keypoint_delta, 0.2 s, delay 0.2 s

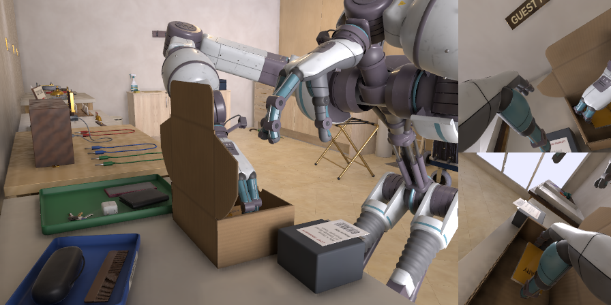R 18 326 798, 1 100 -1, 45 -1 -89, 100, tips 22 -4 154, 30 117 155, 6 117 155. L 121 118 658, -11 99 -8, 80 14 59, 119, tips 22 14 152, 30 -130 154, 6 -130 154. Base. Camera 387, 0 23 97, 100 0 0

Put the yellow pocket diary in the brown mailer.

R500539500506500486493500512t500513502i500492501m500494500 L500500500 B500500500
